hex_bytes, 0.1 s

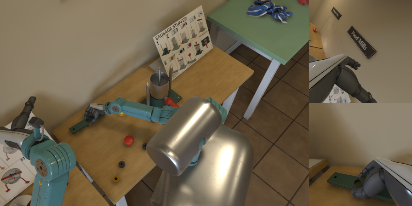R -363 1261 760, -56 70 -44, -61 1 79, 22, tips 14 21 124, 15 71 126, 6 45 63. L -374 581 386, -28 11 95, 94 -14 30, 96, tips 15 12 123, 21 -106 124, 4 -106 125. Base. Camera 2048, 0 82 57, 100 0 0

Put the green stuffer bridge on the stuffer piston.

87D7EE754800800800EE27FC81A8007FF7E77F3800800800800800800800800800000800800800800800800800800800800800800
